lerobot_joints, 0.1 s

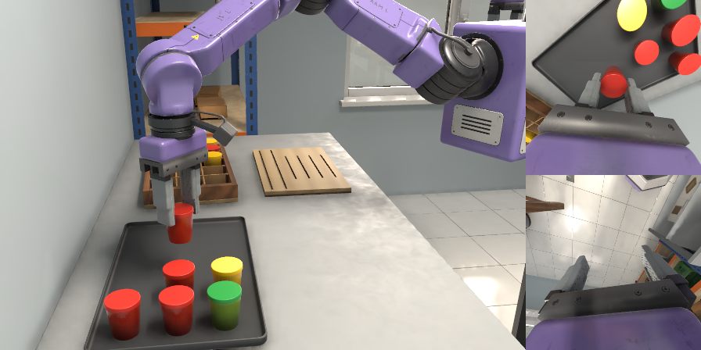R joints 169 -20 -41 109 50 -91 -19, 382 -398 301, 0 0 -100, 0 100 0, 94. L joints 139 39 -85 82 64 -76 -63, 134 754 112, -1 0 -100, -38 92 1, 44. Torso joints 675. Base. Camera -525 1014 425, 79 -50 -35, -53 -85 -1
{"right_j1.pos": 169.2, "right_j2.pos": -19.7, "right_j3.pos": -41.5, "right_j4.pos": 109.4, "right_j5.pos": 49.6, "right_j6.pos": -91.3, "right_j7.pos": -19.0, "right_grip.pos": 100, "left_j1.pos": 138.8, "left_j2.pos": 38.6, "left_j3.pos": -85.3, "left_j4.pos": 81.7, "left_j5.pos": 64.1, "left_j6.pos": -75.6, "left_j7.pos": -63.4, "left_grip.pos": 47, "t1.pos": 675.1, "forward.pos": 0.0, "left.pos": 0.0, "turn_left.pos": 0.0}

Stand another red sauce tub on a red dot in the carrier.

{"right_j1.pos": 169.2, "right_j2.pos": -19.6, "right_j3.pos": -41.5, "right_j4.pos": 109.2, "right_j5.pos": 49.6, "right_j6.pos": -91.5, "right_j7.pos": -18.8, "right_grip.pos": 100, "left_j1.pos": 137.9, "left_j2.pos": 28.1, "left_j3.pos": -82.8, "left_j4.pos": 88.4, "left_j5.pos": 64.3, "left_j6.pos": -77.2, "left_j7.pos": -58.4, "left_grip.pos": 44, "t1.pos": 674.4, "forward.pos": 0.2, "left.pos": 0.0, "turn_left.pos": 0.0}
